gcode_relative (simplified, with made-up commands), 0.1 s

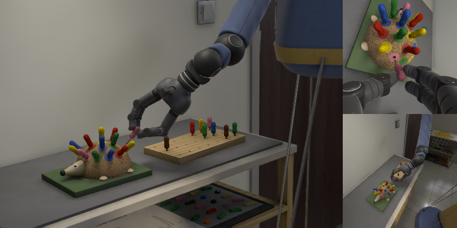R 585 -290 926, 71 13 -69, 69 -35 64, 8, tips 0 -14 176, 15 13 177, -15 20 178. Base. Camera 54 1146 1357, 28 -93 -25, -96 -28 -3

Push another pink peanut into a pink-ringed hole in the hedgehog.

G91 G1 X-0.2 Y0.0 Z0.3 A0.0 B0.0 C0.0 S0.0
